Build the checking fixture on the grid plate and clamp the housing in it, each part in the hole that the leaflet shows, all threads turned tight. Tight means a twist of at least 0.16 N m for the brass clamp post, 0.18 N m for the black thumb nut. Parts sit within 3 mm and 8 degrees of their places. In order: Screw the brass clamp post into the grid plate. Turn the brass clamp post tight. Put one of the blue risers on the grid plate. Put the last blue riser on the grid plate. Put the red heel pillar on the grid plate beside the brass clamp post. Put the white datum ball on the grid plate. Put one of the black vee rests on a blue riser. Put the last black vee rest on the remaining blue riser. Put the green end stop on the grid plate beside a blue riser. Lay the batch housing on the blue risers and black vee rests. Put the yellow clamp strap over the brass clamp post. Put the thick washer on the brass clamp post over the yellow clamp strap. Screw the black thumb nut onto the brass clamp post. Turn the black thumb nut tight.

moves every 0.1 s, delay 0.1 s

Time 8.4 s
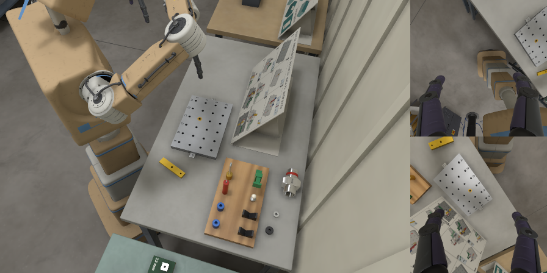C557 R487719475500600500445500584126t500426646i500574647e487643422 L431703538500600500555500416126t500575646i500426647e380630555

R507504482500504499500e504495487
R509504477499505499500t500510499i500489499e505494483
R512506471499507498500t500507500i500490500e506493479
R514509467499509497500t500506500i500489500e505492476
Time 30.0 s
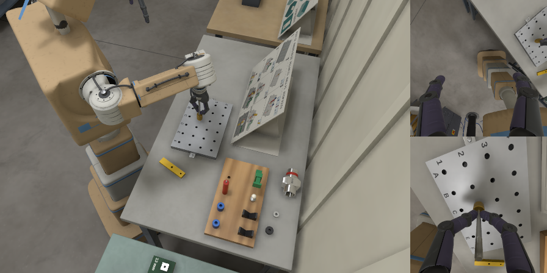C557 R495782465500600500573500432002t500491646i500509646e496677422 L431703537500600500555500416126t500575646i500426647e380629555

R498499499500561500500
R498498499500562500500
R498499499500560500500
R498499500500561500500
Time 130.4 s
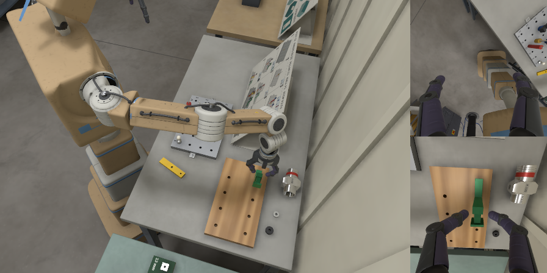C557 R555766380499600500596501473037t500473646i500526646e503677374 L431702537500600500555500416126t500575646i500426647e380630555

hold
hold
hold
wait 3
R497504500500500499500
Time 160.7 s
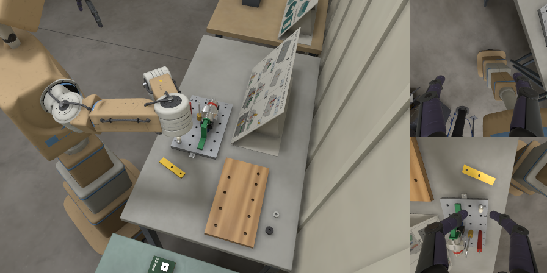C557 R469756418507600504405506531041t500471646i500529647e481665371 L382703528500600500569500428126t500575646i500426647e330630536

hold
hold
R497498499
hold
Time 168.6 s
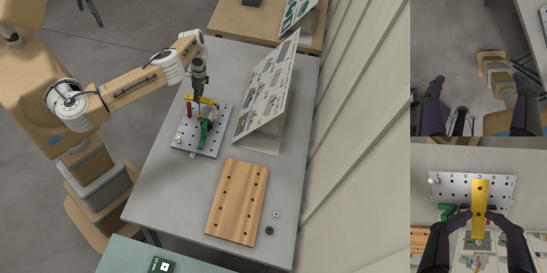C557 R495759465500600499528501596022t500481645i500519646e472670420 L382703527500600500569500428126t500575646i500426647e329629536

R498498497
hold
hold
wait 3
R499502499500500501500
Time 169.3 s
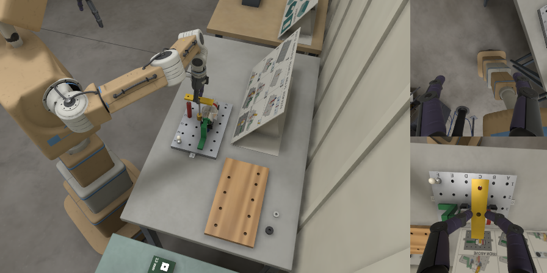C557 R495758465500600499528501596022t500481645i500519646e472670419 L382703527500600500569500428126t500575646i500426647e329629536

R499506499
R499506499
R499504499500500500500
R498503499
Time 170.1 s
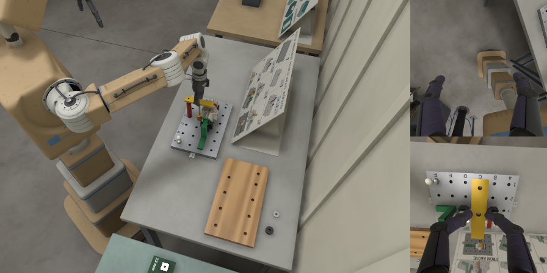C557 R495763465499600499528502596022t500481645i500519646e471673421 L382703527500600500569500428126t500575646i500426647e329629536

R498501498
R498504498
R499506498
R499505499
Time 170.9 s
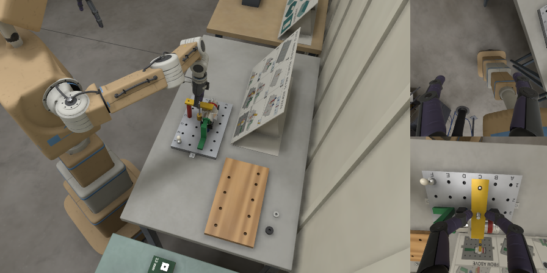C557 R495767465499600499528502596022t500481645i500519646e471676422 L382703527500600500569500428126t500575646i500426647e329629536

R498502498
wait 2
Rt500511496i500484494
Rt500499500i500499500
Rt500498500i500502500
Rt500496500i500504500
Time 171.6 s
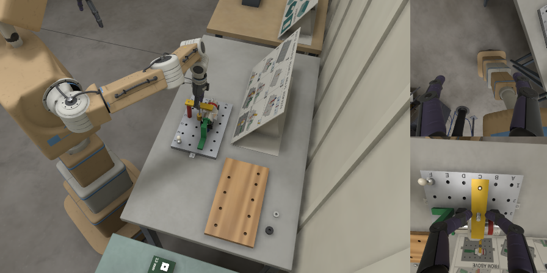C557 R495768465499600499528502596024t500479645i500520646e471677422 L382703527500600500569500428126t500575646i500426647e329629536

Rt500494500i500507500
Rt500493500i500507500
Rt500496500
Ri500502500
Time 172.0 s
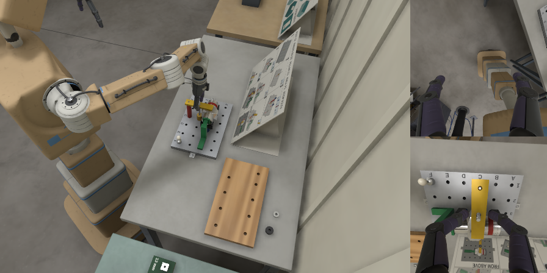C557 R495768465499600499528502596038t500472645i500527646e471677422 L382703527500600500569500428126t500575646i500426647e329629536

hold
Rt500500501
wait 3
R498491498
R498484498
R499481498
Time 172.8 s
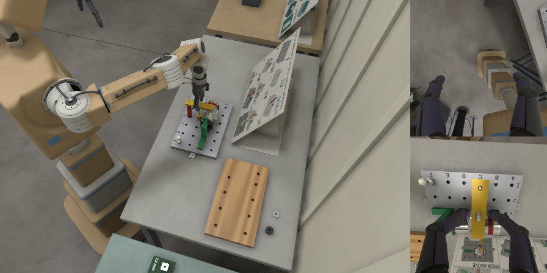C557 R495767465499600499528502596040t500472646i500528646e471676422 L382703527500600500569500428126t500575646i500426647e329629536

R499483499
R498490498
hold
hold
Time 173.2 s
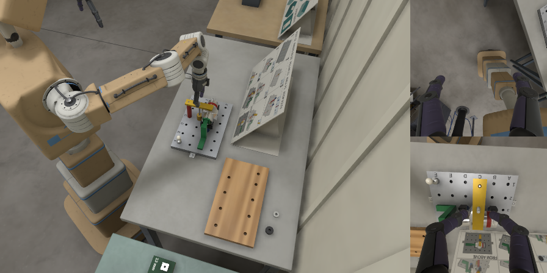C557 R495761465499600499528501596040t500472646i500528646e472673421 L382702527500600500569500428126t500575646i500426647e329629536

hold
Rt500497501i500502501
Rt500486503i500513503
Rt500471504i500530504
R498498499t500465500i500538500
Rt500471497i500534497
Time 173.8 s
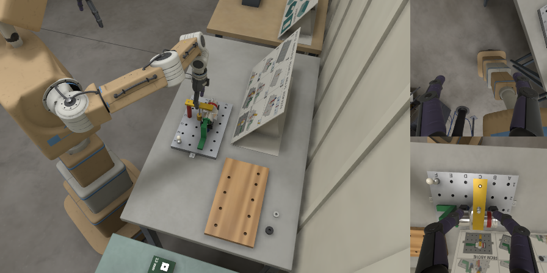C557 R495761465499600499528502596066t500458650i500540650e472673421 L382703527500600500569500428126t500575646i500426647e329629536

Rt500483496i500520496
Rt500489497
hold
hold
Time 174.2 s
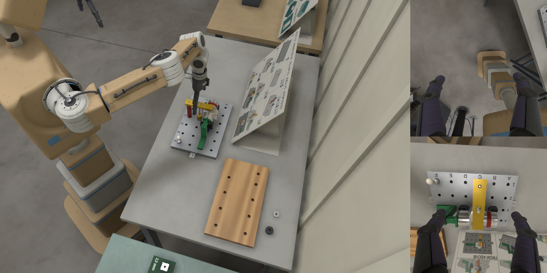C557 R495761465499600499528502596126t500428647i500573647e471673421 L382703527500600500569500428126t500575646i500426647e329629536

Rt500501500
R499495496t500513501i500489500
R499487492i500488500
R500483482t500511500i500489500
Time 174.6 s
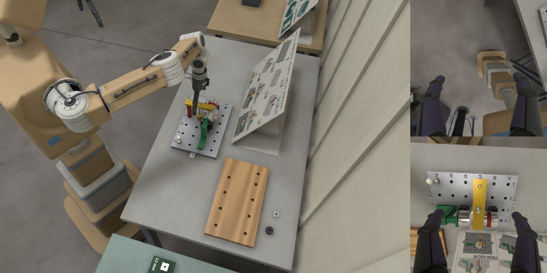C557 R495761465499600499528502596126t500428646i500571647e472672420 L382703528500600500569500428126t500575646i500426647e329629536

R503485467500499499500t500507499i500490499e515486468
R506490453500497499500t500506499i500489499e519488453
R507496443500496499500t500505500i500489500e517493447
R507500442500496498500t500506500i500488499e513496447
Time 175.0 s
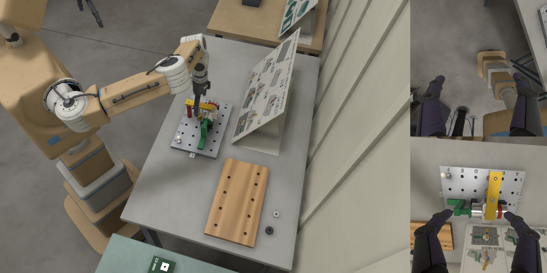C557 R497755453501600499526501597097t500442646i500555647e478667406 L382703528500600500569500428126t500575646i500426647e329630536

R505501449500496498500t500507500i500488494
R503500462t500508500i500488491
R502499474499499500500t500508500i500487486
R501498485499499500500t500508497i500488489
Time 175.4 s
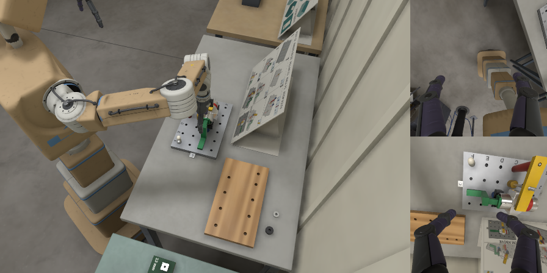C557 R500756432503600500521499598074t500450646i500540642e482666385 L383702527500600500569500428126t500575646i500426647e329630536

R499498494t500508494i500490493
R499498498t500508491i500497498
Rt500512487i500497499
Rt500511490
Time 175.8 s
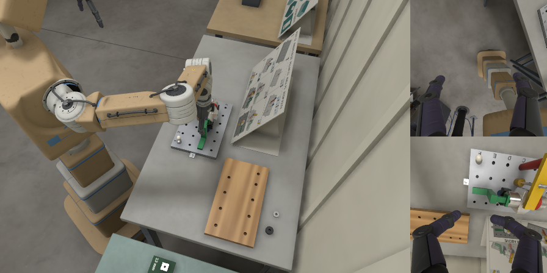C557 R501756428503600499520500598051t500460640i500528631e483666381 L383703527500600500569500428126t500575646i500426647e329630536

Rt500508494
Rt500503501i500497499
R498498501t500500504i500489496
Rt500497500i500500501
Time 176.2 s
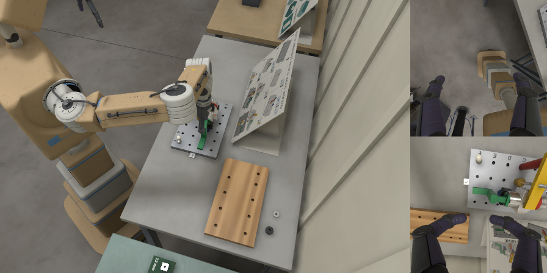C557 R501756428503600499520500598038t500472631i500526630e483666381 L383702527500600500569500428126t500575646i500426647e329630536

Rt500503497i500502501
R499498500t500503496i500506502
Rt500503498
hold
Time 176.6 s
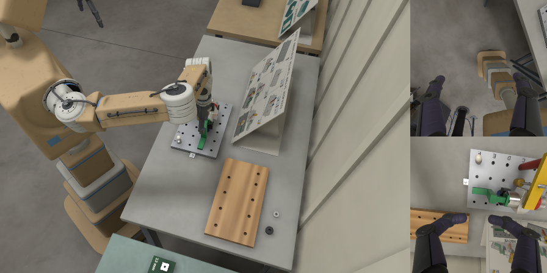C557 R501756428503600499520500598035t500473630i500525630e483666382 L383702527500600500569500428126t500575646i500426647e329630536

B505496504
B513489512
B522481519
B529475526
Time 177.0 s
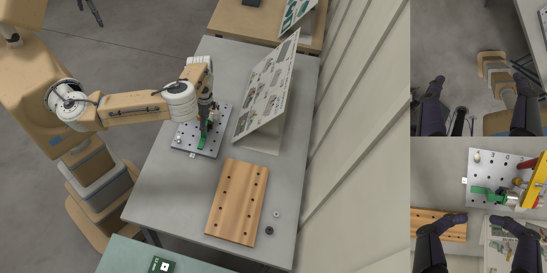C557 R503755430503600499518500598036t500473630i500526630e486666384 L383702528500600500570500429126t500575646i500426647e331630536

B534471530
B536469532
B536469532
B532472528
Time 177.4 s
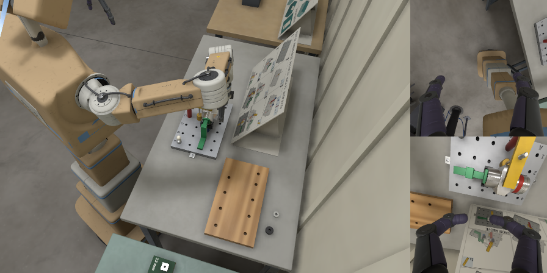C557 R522756444503600499510500599036t500473630i500526630e508666397 L394703531500600500576500435126t500575646i500426647e340630534

B527477523
B520483517
B510492509
hold
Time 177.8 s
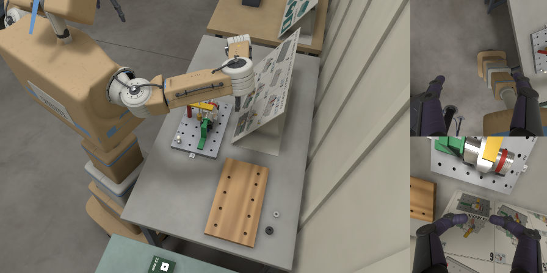C557 R536756457503600500503500600036t500473630i500526630e525665408 L402703534500600500581500441126t500575646i500426647e347630534

hold
hold
hold
hold
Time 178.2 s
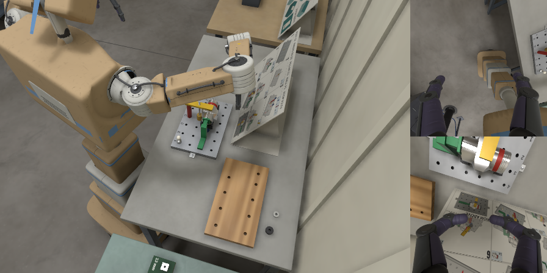C557 R535755457503600500503500600036t500473630i500526630e526665409 L401702534500600500581500441126t500575646i500426647e347629534

hold
hold
hold
hold
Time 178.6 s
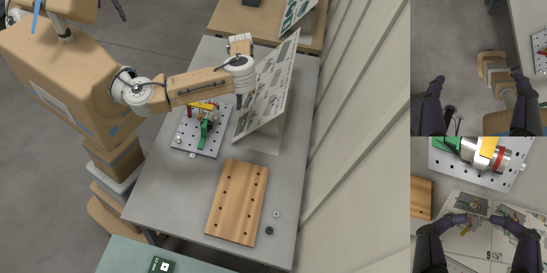C557 R536756458503600500503500600036t500473630i500526630e526666409 L402703535500600500581500441126t500575646i500426647e348630534

hold
R495496492
R491494482500499500500
R492493469501497499500
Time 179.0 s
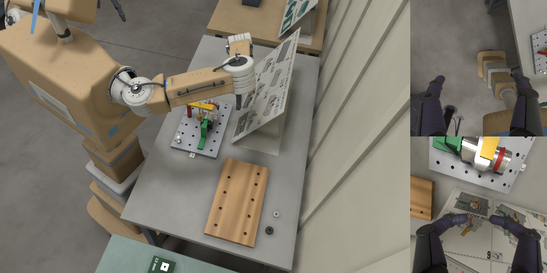C557 R535755456503600500503500600036t500473630i500526630e526665407 L402703535500600500581500441126t500575646i500426647e348630534

R497494457501496499500
R504497446500495499500
R510501440500494499500
R515504438500493498500
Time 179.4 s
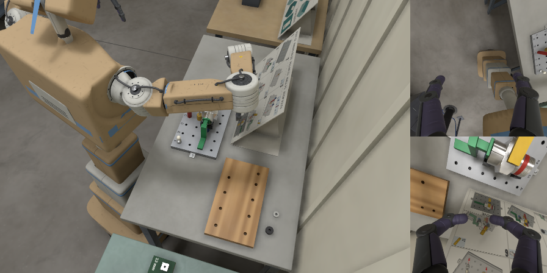C557 R535753440505600501497499600036t500474630i500526630e527666389 L402702535500600500581500441126t500575646i500426647e348630534

R518506438500492498500
R519507440500491498500
R520509440500491498500
R521511441500491497500
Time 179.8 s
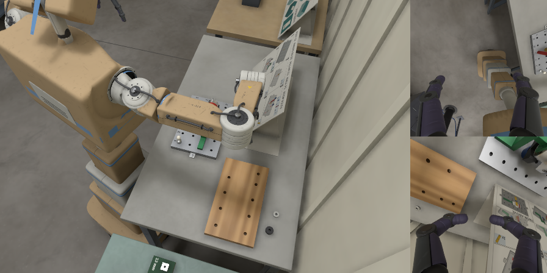C557 R543756414507600503485498599036t500474630i500526630e520674364 L402702534500600500581500441126t500575646i500426647e348630534

R522513441500490497500
R523514441500490496500e481506473
R524516443500491496500e484501481
R525518445499492496500e489500489
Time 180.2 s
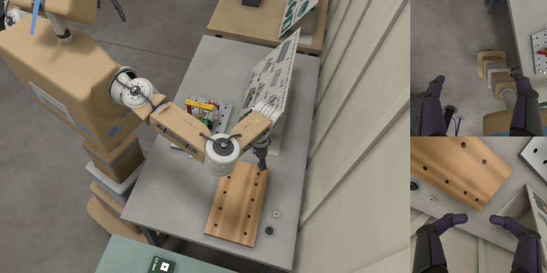C557 R553763389509599506471497596036t500474630i500526630e510680348 L402702534500600500581500441126t500575646i500426647e348630534

R525522447500492496500e497502496
R524526449500492496500
R523530452500493496500
R520531459499495496500
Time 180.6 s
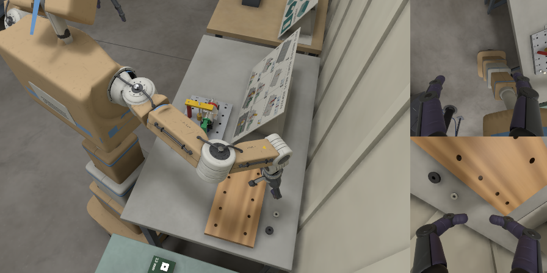C557 R564773366512599508460498592036t500474630i500526630e508681346 L402702535500600500581500441126t500575646i500426647e348630534

R518531466499496496500
R513528478499496497500
R507526487
R502521495500498499500
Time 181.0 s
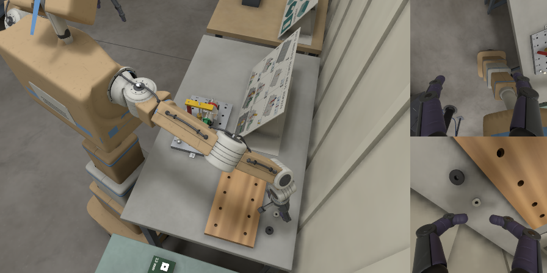C557 R571787351515599508454500589036t500474630i500526630e515682355 L402702535500600500581500441126t500575646i500426647e348630534

R498515499
R497507502
hold
hold
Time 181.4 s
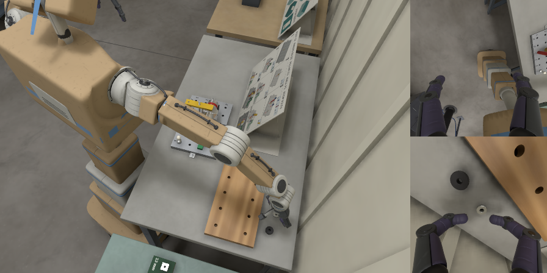C557 R572794349515599508452500588036t500474630i500526630e518687361 L402702535500600500581500441126t500575646i500426647e348630534

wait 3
R498498501
hold
hold
R498497501
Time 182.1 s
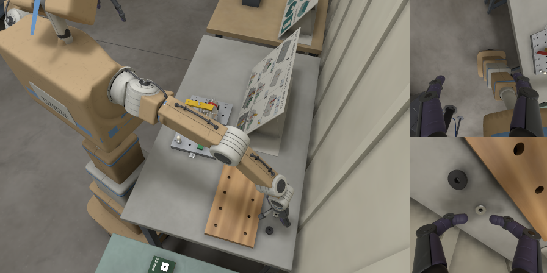C557 R572794350515598508452500588036t500474630i500526630e518687361 L402702535500600500581500441126t500575646i500426647e348630534

hold
hold
hold
hold
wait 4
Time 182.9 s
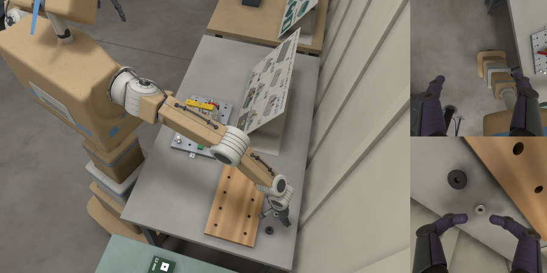C557 R572794350515599508452500588036t500474630i500526630e518687361 L402702535500600500581500441126t500575646i500426647e348630534

hold
R499502502
R498506504
R498508503
R499508502
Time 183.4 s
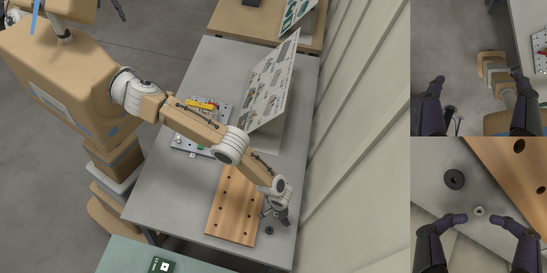C557 R572796351515599508452500588036t500474630i500526630e518689362 L402702535500600500581500441126t500575646i500426647e348630534

R498509500
R497508500t500505500i500495500
R497504500
Ri500495500
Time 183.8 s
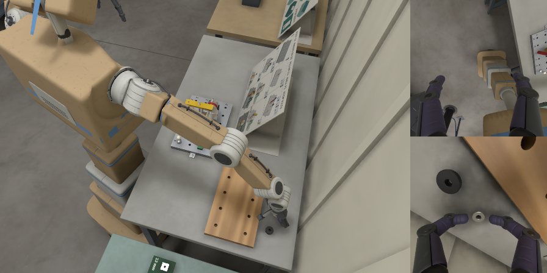C557 R572800351515599508452500588032t500476630i500524631e518694364 L402702535500600500581500441126t500575646i500426647e348630534

Rt500502500i500495500
Rt500502500i500495500
Rt500502500i500495500
Rt500503500i500495500
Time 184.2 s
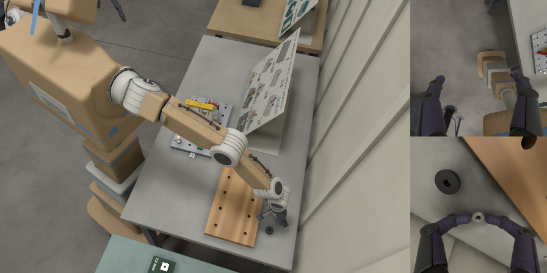C557 R572801351515599508452500588022t500479630i500518630e518695364 L402702535500600500581500441126t500575646i500426647e348630534

Rt500503500i500495500
Rt500504500i500495500
Rt500500499i500499499
Rt500501498i500496497
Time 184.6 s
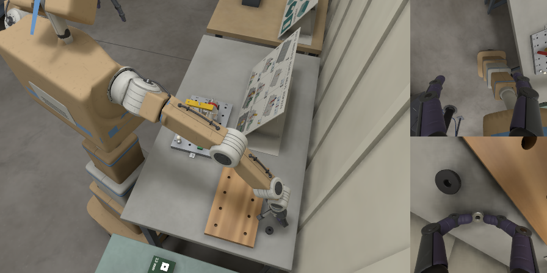C557 R572800351515598508452500588017t500481631i500515631e518695364 L402702535500600500581500441126t500575646i500426647e348630534

Rt500503498i500493496
Ri500494497
Rt500505498i500494497
hold
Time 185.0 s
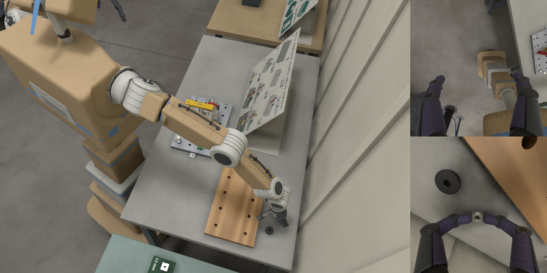C557 R572800351515599508452500588017t500481630i500515630e518695364 L402702535500600500581500441126t500575646i500426647e348630534

hold
R499491500
R499482500
R496473504500498499500e497471482
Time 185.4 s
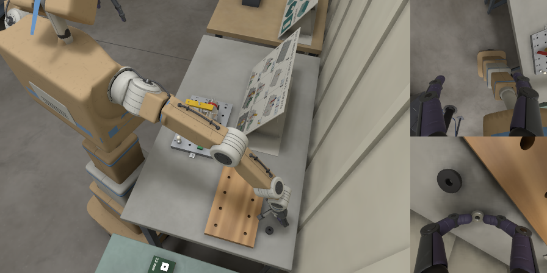C557 R572799351515598508452500588017t500481630i500515630e518693364 L402702535500600500581500441126t500575646i500426647e348630534

R491468510500496500500
R482462522500492502500
R475459533499488502500
R470460542498484502500e481484475
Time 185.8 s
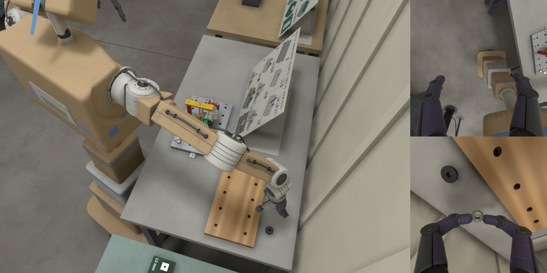C557 R568785357515598509445500584017t500481630i500515630e514681353 L402702534500600500581500441126t500575646i500426647e348630534

R468464545498481502500
R467468548499479502500
R467472549499478502500
R465475551499477502500
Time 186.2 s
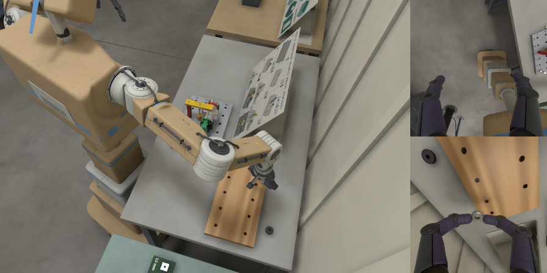C557 R554771376511599510424502566017t500481630i500515630e506675344 L402703535500600500581500441126t500575646i500426647e348629534

R464478553500476502500
R463480553500476502500
R463482553500475502500
R463483554500475502500
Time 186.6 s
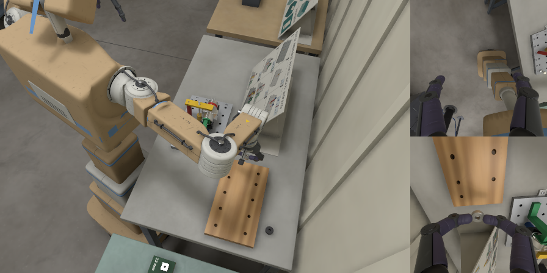C557 R539762398506599512406501535017t500481630i500515630e508675346 L402703535500600500581500441126t500575646i500426647e348629534

R464485553501476502500
R463486554502475501500
R461488555502475501500
R462490554501477501500
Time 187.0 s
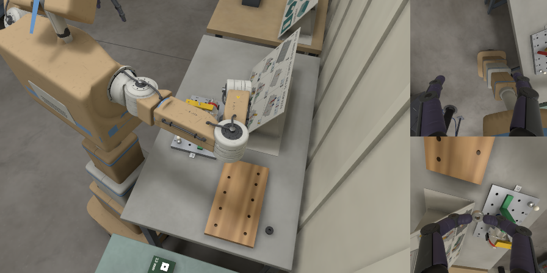C557 R524757421500599514400500499017t500481630i500515630e517676358 L402703535500600500581500441126t500575646i500426647e348629534

R462492553502479501500e521500555 Le502500499
R461494554502480501500e517491558
R463495552502482500500e512484561 Le500501499
R467499547502485500500e506486558
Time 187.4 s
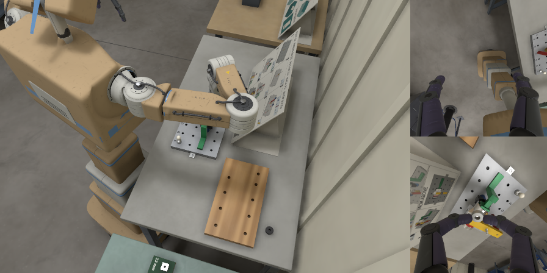C557 R508755444495599515405500469017t500481630i500515630e526676381 L402703535500600500581500441126t500575646i500426647e348629534

R471503541502488500500e501493551
R476507534502491500500
R481509525502494500500
R488510514501497500500
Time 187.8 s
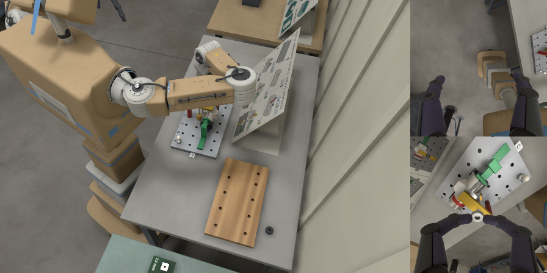C557 R497757461493598516411501454017t500481630i500515630e527672403 L402703535500600500581500441126t500575646i500426647e348630533

R494510507
R497506501
hold
hold
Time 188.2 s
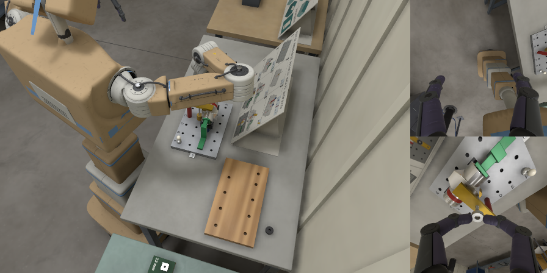C557 R495761464492598516412501452017t500481630i500515630e526675409 L402702535500600500581500441126t500575646i500426647e348630533

hold
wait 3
R500499499
hold
hold
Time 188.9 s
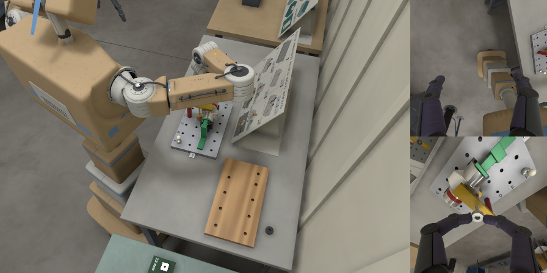C557 R495761463492598517412501453017t500481630i500515630e526675409 L402703535500600500581500441126t500575646i500426647e348630533

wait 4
R498501501
R497503502
R498504502
R498504501
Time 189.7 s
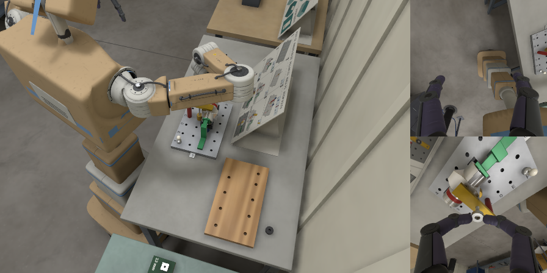C557 R495762464492598516412501453017t500481630i500515630e526676410 L402702535500600500581500441126t500575646i500426647e348630533

hold
R499500499
R499502499
R499506499
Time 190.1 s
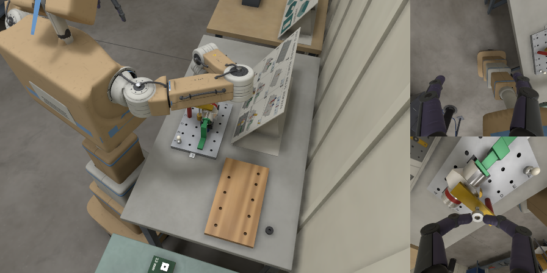C557 R495763464492598516412501453017t500481630i500515630e526677410 L402703535500600500581500441126t500575646i500426647e348630533

R499507499
R499507499
R499507499
R499507499
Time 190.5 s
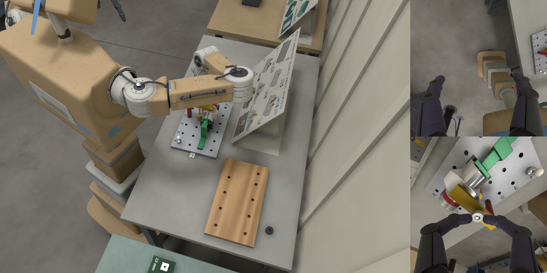C557 R495766464492598516412501453017t500481630i500515630e526679410 L402703535500600500581500441126t500575646i500426647e348630533

hold
hold
hold
Rt500502499i500497499
